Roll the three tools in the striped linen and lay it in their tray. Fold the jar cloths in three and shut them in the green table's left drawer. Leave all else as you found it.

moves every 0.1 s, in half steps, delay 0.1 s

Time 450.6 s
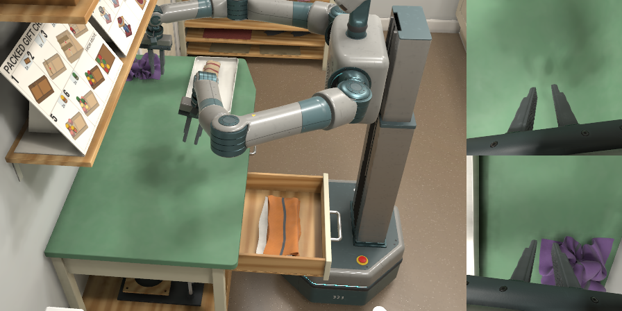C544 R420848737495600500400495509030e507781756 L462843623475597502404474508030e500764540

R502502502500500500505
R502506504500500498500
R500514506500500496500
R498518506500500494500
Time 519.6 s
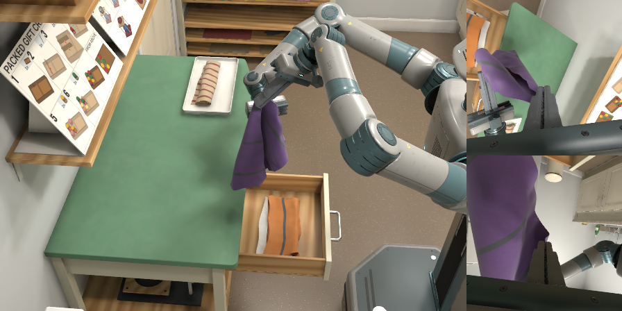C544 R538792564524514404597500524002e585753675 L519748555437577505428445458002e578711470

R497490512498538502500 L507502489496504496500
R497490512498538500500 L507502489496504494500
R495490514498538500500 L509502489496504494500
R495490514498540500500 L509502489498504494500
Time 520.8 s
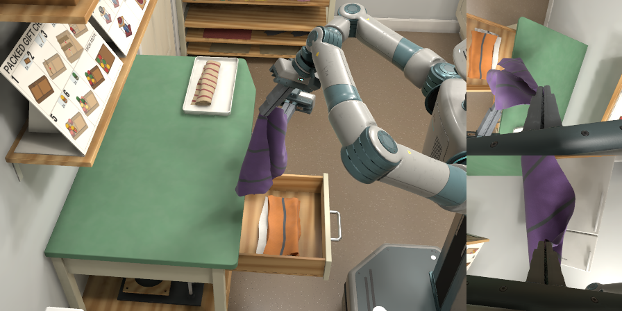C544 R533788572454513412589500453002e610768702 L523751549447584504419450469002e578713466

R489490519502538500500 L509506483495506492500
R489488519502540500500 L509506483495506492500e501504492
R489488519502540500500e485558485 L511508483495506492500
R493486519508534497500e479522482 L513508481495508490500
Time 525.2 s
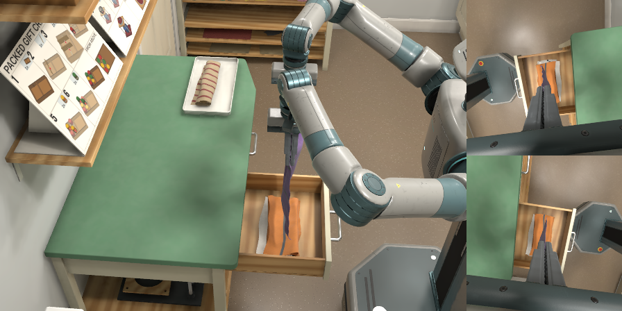C544 R546779581500600501600500491002e585725655 L542779528501600500400501508002e573730452

hold
hold
hold
hold
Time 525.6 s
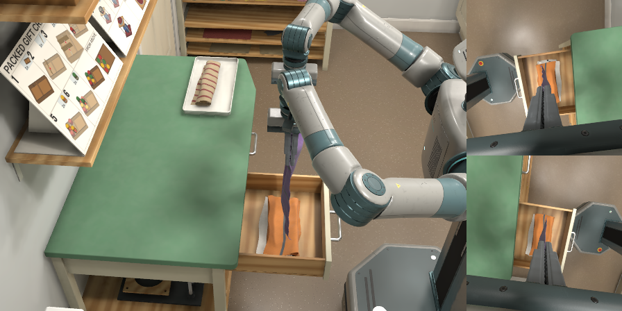C544 R546779581500600501600500492002e585725655 L542779528501600500400501508002e573730452

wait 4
R508500501 L508500499
R514502503 L514502497
R520506504 L522504496
R526508504 L526504494
R535510505 L534508493
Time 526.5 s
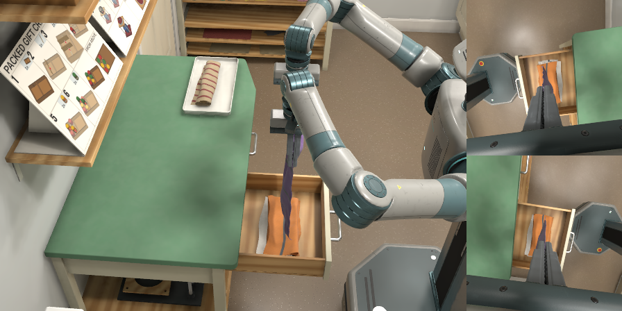C544 R548780581499600501600501492002e585725656 L544780527501600500400501508002e573731451

R541512507 L539510491
R549514508 L547514488
R553518508 L551518488
R553524506e510504523 L551526488
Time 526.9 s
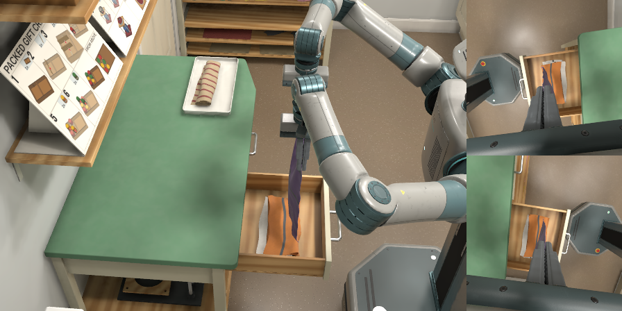C544 R555782582499600501600501492002e587726659 L551782526500600500400500508002e575731447

R549532506500500498500 L547532490
R540536503 L540536493e505510484
R532536502 L532536496
R524532500 L524532498
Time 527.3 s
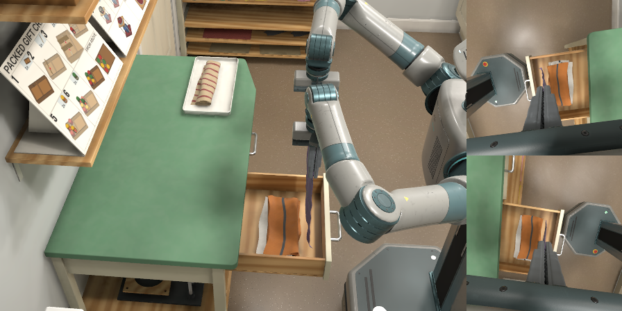C544 R563788583500600501600500492002e588726663 L558788524500600500400500508002e576733443

R518528501 L520526498
R514522499 L516520501
R512514499 L510514499
R508506499 L508508499
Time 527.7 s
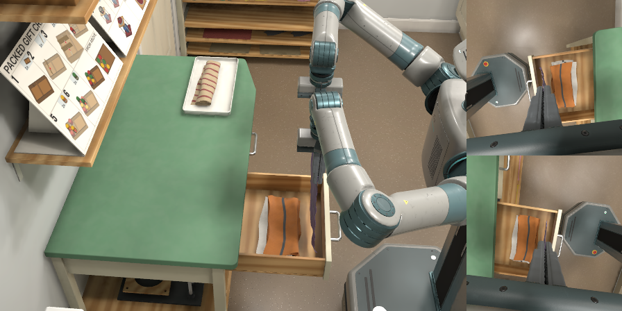C544 R566793583500600501600500492002e587729664 L561793524501600500400501508002e576735441

L504502500
hold
hold
hold
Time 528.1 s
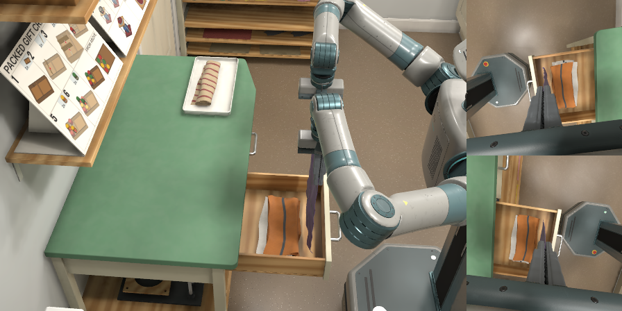C544 R567794583500600501600500492002e587729664 L562794524501600500400501508002e576736441

hold
hold
hold
hold
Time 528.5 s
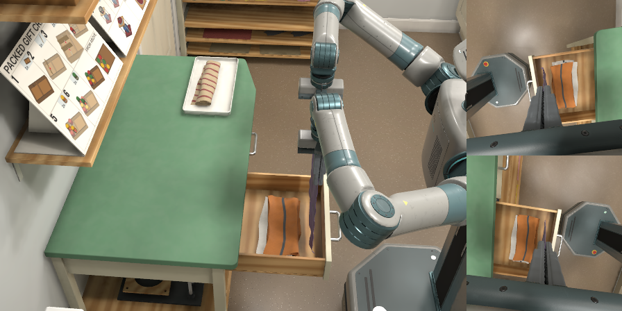C544 R567794583500600501600500492002e587729664 L562794524501600500400501508002e576736441

hold
hold
hold
hold
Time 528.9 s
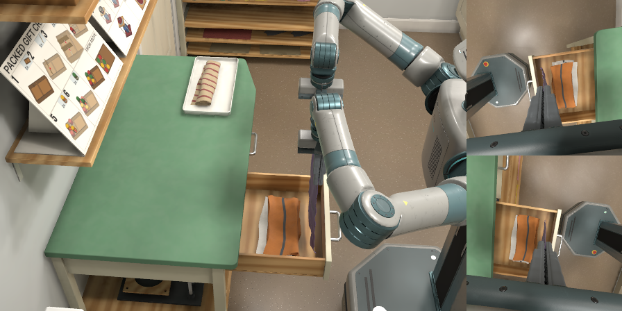C544 R567794583500600501600500492002e587729664 L562794524501600500400501508002e576736441

hold
hold
hold
hold
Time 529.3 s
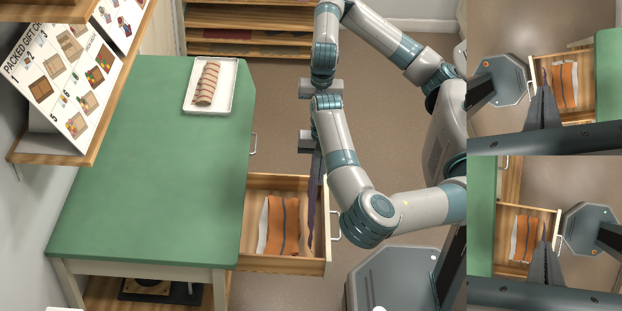C544 R567794583500600501600500492002e587729664 L562794524501600500400501508002e576736441

hold
hold
hold
hold
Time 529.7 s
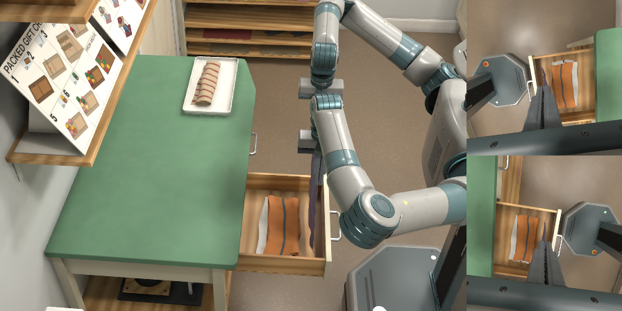C544 R567794583500600501600500492002e587729664 L562794524501600500400501508002e576736441

R502504500 L502502502
R500508500 L500506502
R500512502 L498512502498502502500
R496516502498500500500 L496516500
R492518503 L492520503
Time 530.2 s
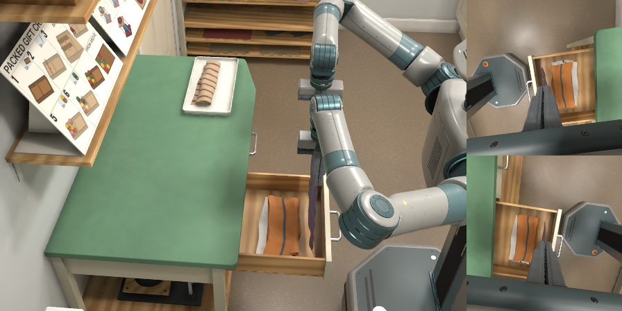C544 R566795583500600501600500492002e587730664 L561795524501600500400501508002e576736441

R484520501 L484520503
R474518502 L474518504
R466516503 L468516502
R464514503e491512493 L464516503
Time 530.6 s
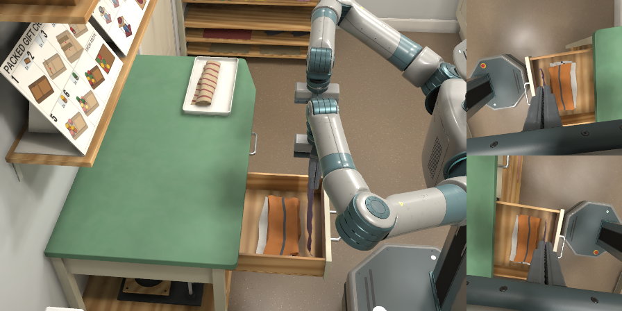C544 R563799583500600500600500492002e586733665 L559799524500600499400500509002e574739442

R464514505 L462516503
R462514505500500502500 L462514503
R462516503 L462514503
R462516503 L464518503e489512511
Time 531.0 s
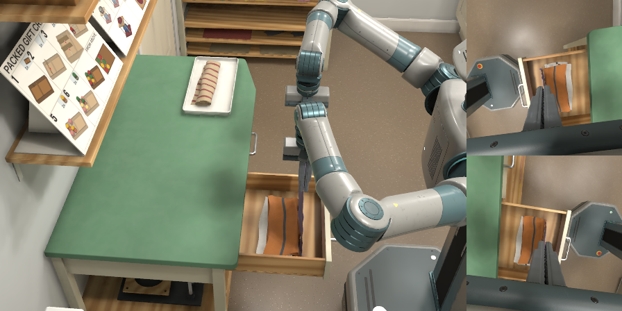C544 R556802583500600500600500491002e584735664 L551802525500600499400500509002e572742443

R464518503 L464520505e489510511
R464520505 L464520505
R464522505 L466520505
R466522503 L466522503
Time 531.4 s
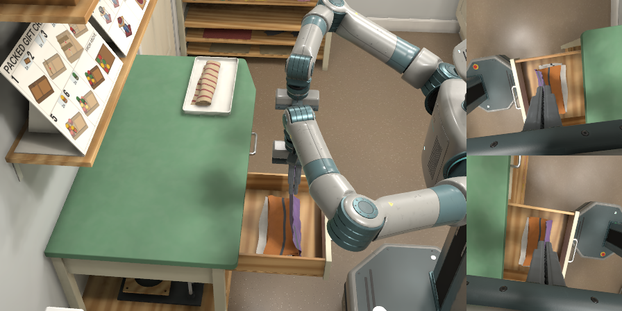C544 R549805584500600500600500491002e582738662 L544806525500600499400500509002e570743445

R466522503 L466522503
R468524502 L466524503
R470526502 L470526502
R472528504 L472528502
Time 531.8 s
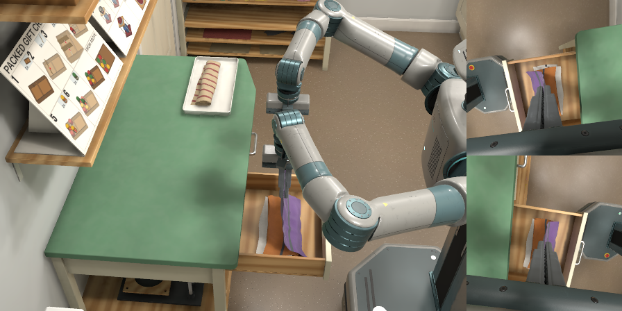C544 R542810585500600500600500492002e580742661 L538810526500600499400500509002e568747447

R472528504 L472528504
R472530504 L474530504
R474532502 L474532502
R474532502e489520489 L474532502
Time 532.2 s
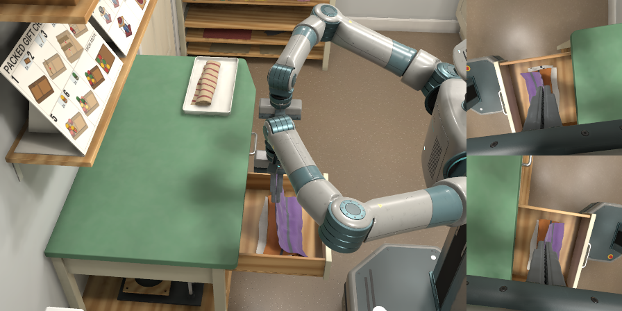C544 R537815585500600500600500491002e578746660 L532816526500600499400500509002e566750449

R474532502e489518487 L474532502
R474532502 L474532502
R474530504 L476530502
R476528504 L478528502e491516513
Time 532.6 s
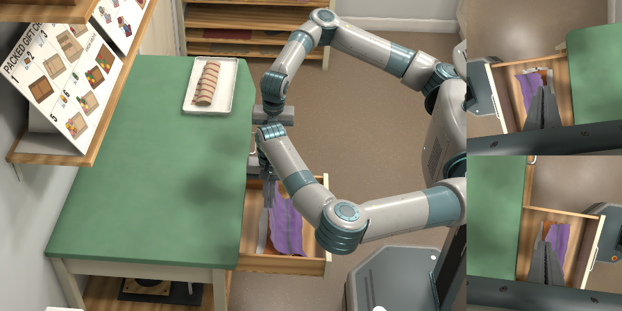C544 R532822585500600500600500491002e576749658 L527822527500600499400500509002e565754451

R480524504 L480524502e491512515
R484522501 L482520501
R488516501 L486516503
R490512501 L490512503
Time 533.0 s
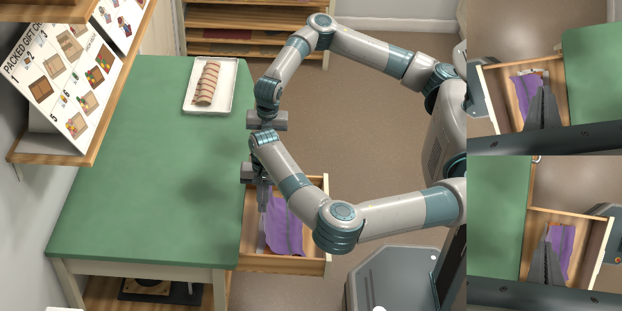C544 R528827586500600500600500491002e575753657 L523827527500600499400500509002e563756453

R494508500 L494508500
L498504500
R500500500
hold
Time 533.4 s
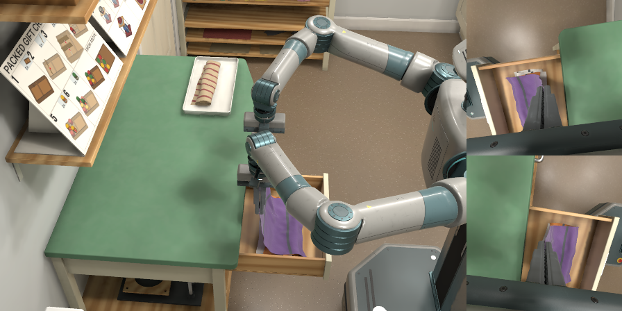C544 R526829586500600500600500491002e574754656 L521829527500600499400500509002e563758454

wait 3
R506500500 L506498500
R510500499 L510500499
R516502499 L516502499
R522502498 L520502498
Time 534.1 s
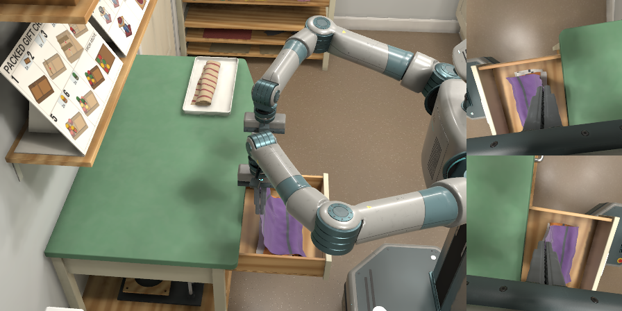C544 R526829586500600500600500491002e574754656 L522829527500600499400500509002e563758453

R528504498 L526504498
R532506500 L532506498
R538508499 L538508497
R542510497 L542508497
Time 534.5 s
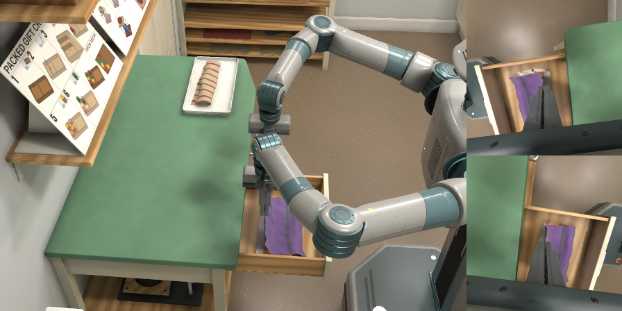C544 R530830586499600500600501491002e575754658 L526830527500600499400500509002e564758451

R542510497e505498510 L544510499502500498500
R542512497 L544512497
R542516497500500498500 L542516497
R542520497 L540518497e505506488
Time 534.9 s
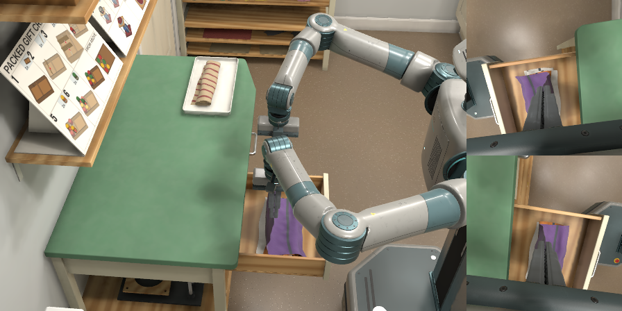C544 R538832585499600500600501491002e576754660 L533832526500600500400500509002e565759448

R538524497 L538522497
R536524497 L536524497
R536526497 L536528497
R536528497 L536528497
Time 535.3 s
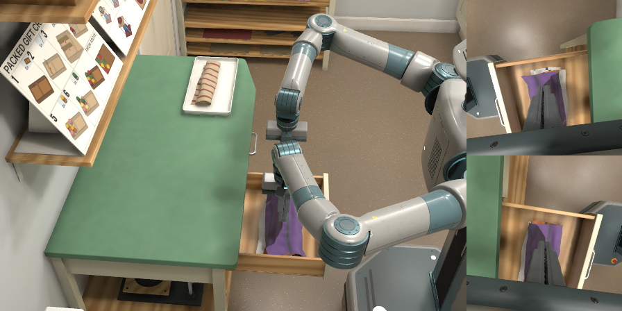C544 R544837584500600500600500491002e576756662 L540836526500600500400500509002e566761445

R534528497 L536528497
R534528497 L534528499
R534528497 L534528499
R536528499 L534528497
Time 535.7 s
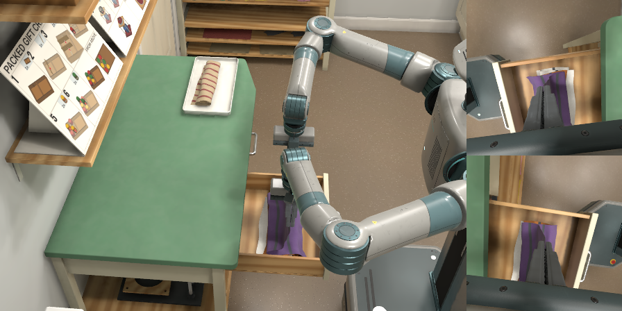C544 R550842584500600500600500491002e576758663 L546842525500600500400500509002e567764444

R536528499 L534528497
R534528497 L536528497
R534528497 L536528497
R534528497 L536528497
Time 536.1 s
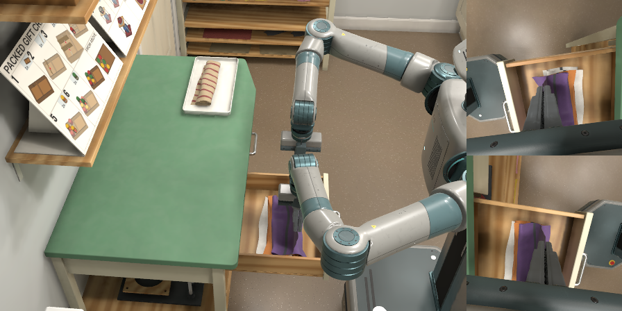C544 R556847583500600500600500491002e576762664 L551847525500600500400500509002e567767442

R534528497e498512498 L534528497e500512498
R534528497 L534528499
R536528497 L534526497
R536528497 L534528497
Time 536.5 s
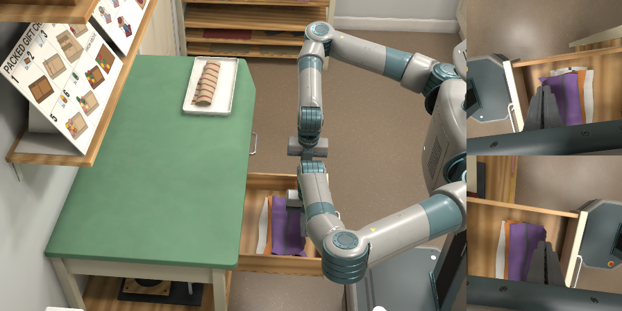C544 R562853583500600500600500491002e576764664 L557853524500600500400500509002e567769442

R532526500 L532524498
R528522500 L528522500
R524518498 L524518498
R520516498 L520516498
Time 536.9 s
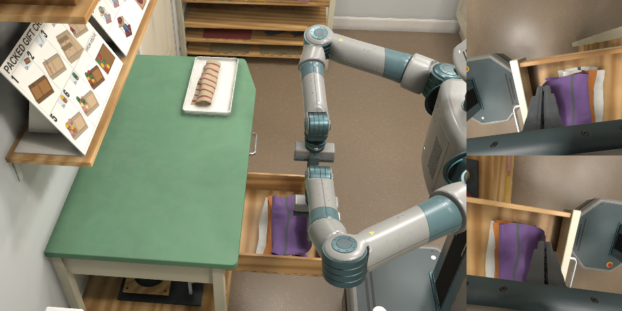C544 R568858582500600500600500491002e576767664 L563858524500600500400500509002e567772441

R516512499 L516512499
R512508499 L512508499
R508504499 L508504499
hold
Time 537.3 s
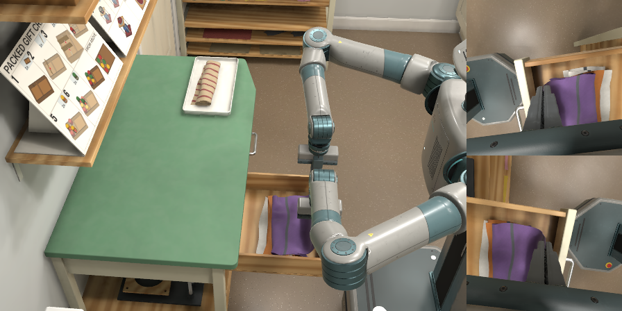C544 R570861582500600500600500491002e575769663 L566861523500600500400500509002e568774441

hold
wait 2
R498498502 L498498502
R494500502 L494500502
R488502501 L488500503
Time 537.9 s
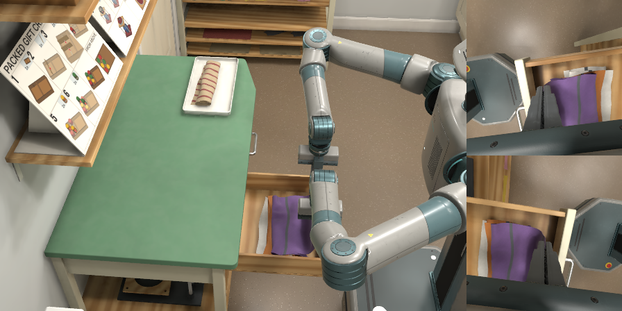C544 R570861582500600500600500491002e575769663 L566861523500600500400500509002e568775441

R484502501500500498500 L484502501500500498500
R478502502 L478502502
R474504504500500496500 L474504502500500496500
R468506504 L468506504500500496500
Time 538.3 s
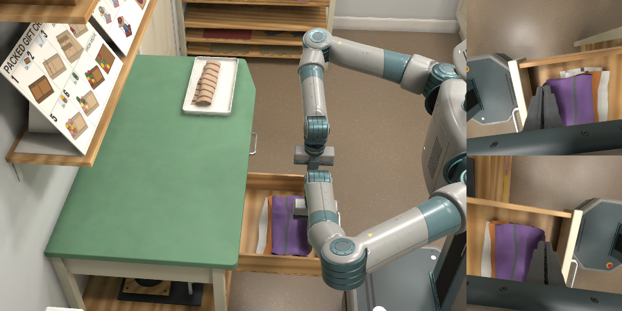C544 R567862582501600500600499491002e575770663 L562862524502600500400502509002e567775441

R464508505500500496500 L464508505500500496500
R462510503500500496500 L462510505500500496500
R462512503500500496500 L462512503500500496500
R464516503500500496500 L462516503500500496500
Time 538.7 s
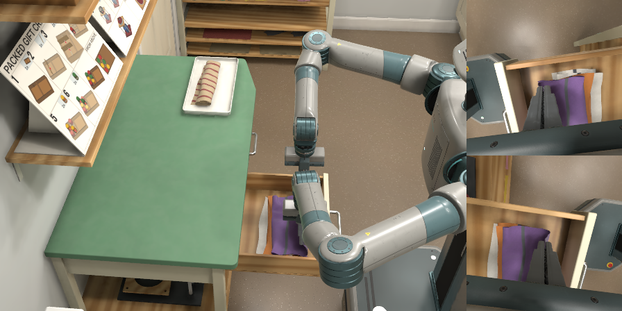C544 R560864583504600500600496491002e575771663 L555863524505600500400505508002e566776443

R466518503500500496500 L464520503500500496500
R466522503500500496500e495514488 L466522505500500496500e490508521
R466524505498500496500e495518488 L468524504500500496500e490508521
R468524504498500496500e495518486 L468524502e490516523
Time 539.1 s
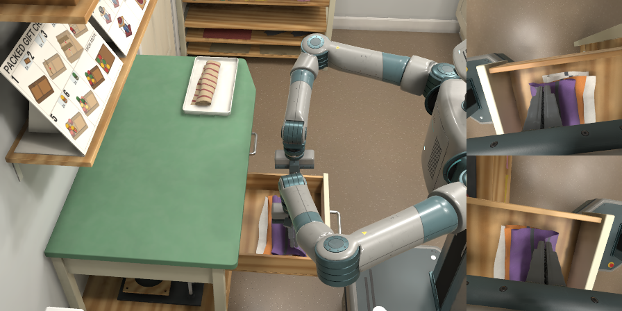C544 R553867584507600500599493491002e574774661 L549867525508600499401508509002e565778446

R468524504500500496500 L468524502500500496500e492522521
R470522502 L470522502e492520521
R474520502500500498500 L474520502500500498500
R480516504500500498500 L478516502500500498500
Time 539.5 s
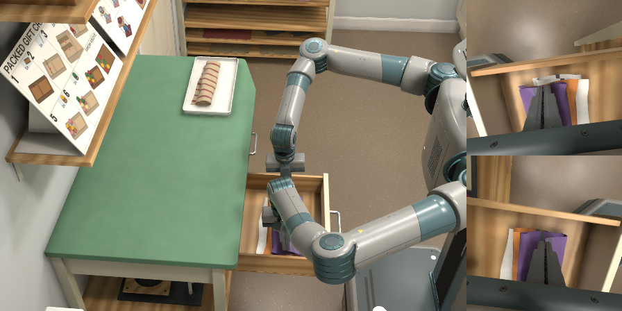C544 R548872584510599499599490491002e573777659 L543872525511599499401511509002e564781449

R484512503 L482510501
R486508501500500498500 L488508501
R490506501 L492506501
hold
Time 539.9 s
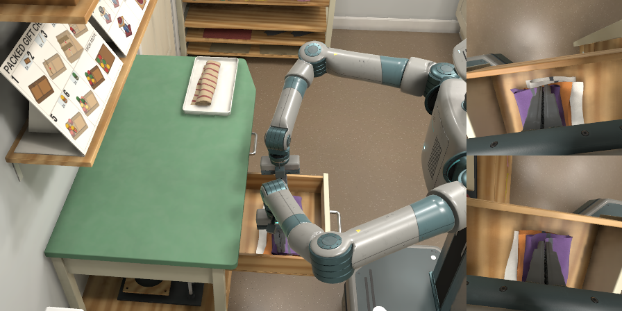C544 R544874585512599499599488491002e572779657 L539874526512599499401512508002e563782451

L500500500500500498500
hold
hold
hold
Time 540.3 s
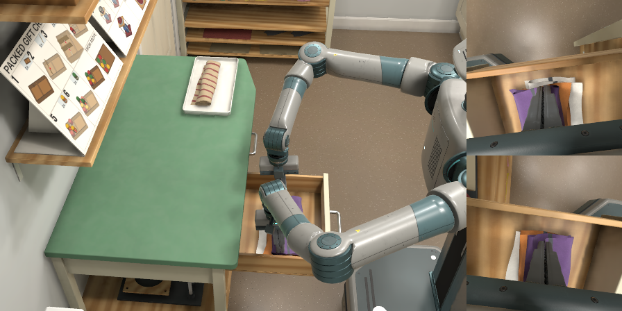C544 R544875585512599499599488491002e572780657 L539875526512599499401512508002e563783451

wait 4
R500498502500500500528 L500498502498500500528
hold
hold
R502500500 L502498500
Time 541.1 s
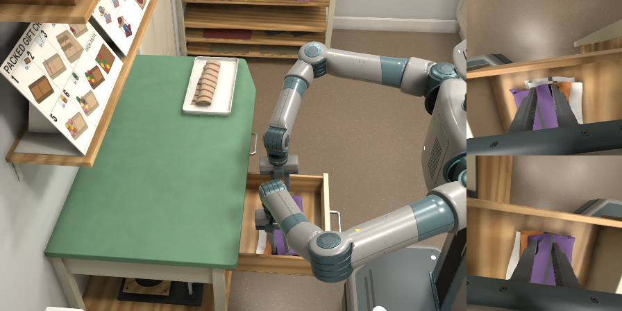C544 R544875585512599499599488491030e572780657 L539875526512599498401512508030e562783452

hold
hold
R498496500 L498496500500500502500
R492494501500500502500 L492494501500500504500
R482488501500500506500 L482488501500500506500
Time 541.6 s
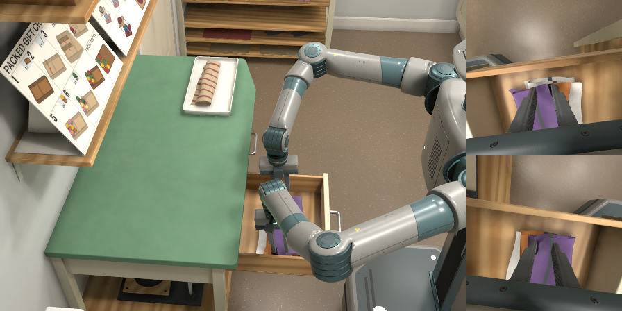C544 R543875585512599499599488491030e572780657 L538875526512599498401512508030e562783452

R474482502501498510500 L474482502501500510500
R468472502501498516500 L468472504501500516500
R466460503502500522500 L466460505502500522500
R470450502502500526500 L470448502502500526500
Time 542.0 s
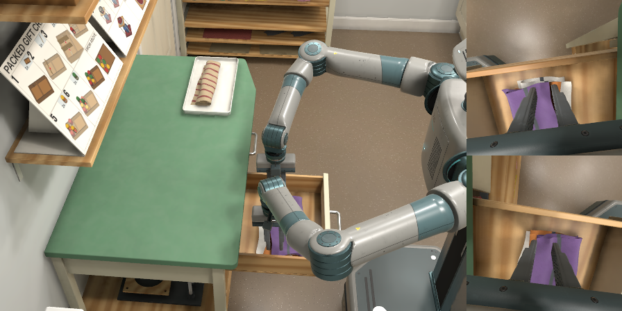C544 R538871585505600500600495492030e572778657 L533871526505600499400505508030e562781452

R478444500502500526500 L474442502502500526500e507462481
R492444497502500522500 L486440499504500522500e507462485
R508450493e504462506 L496438496501500516500
R519452488500500506500 L506438494501500512500
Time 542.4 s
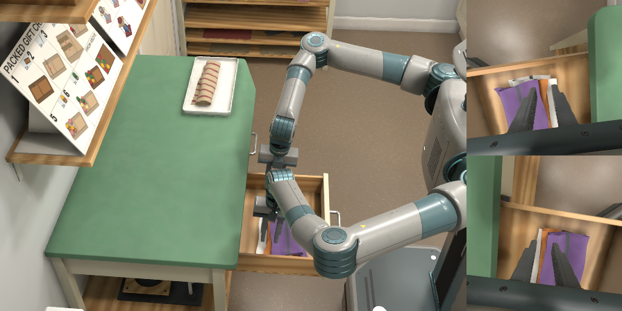C544 R535862585490599501599510492030e573771659 L529861526490599501401490508030e563775449

R525454486500500504500 L510440493501500510500
R527456486 L511440491501500508500
R527456488500500502500 L511440491501500508500
R525458488 L512442493500500506500
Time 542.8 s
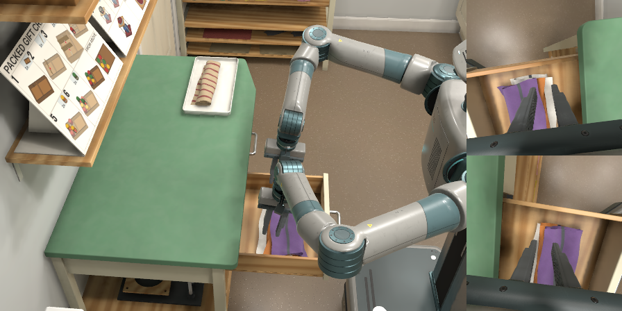C544 R539854582487599501599513492030e574765659 L530850525483599501402483508030e566768445

R523464490500500502500 L510450495500500506500
R519470492 L508458495
R516478495 L508468495500500504500
R510484495 L506478498
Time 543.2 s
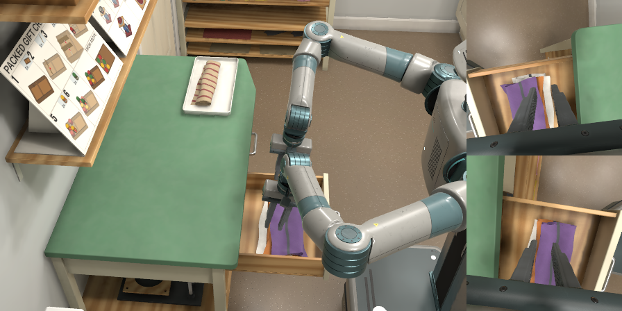C544 R542848581486599501599514492030e574761659 L532842524480598502402480508030e568764442

hold
hold
hold
R512500497500500500470 L506496496
R525500492 L509494489
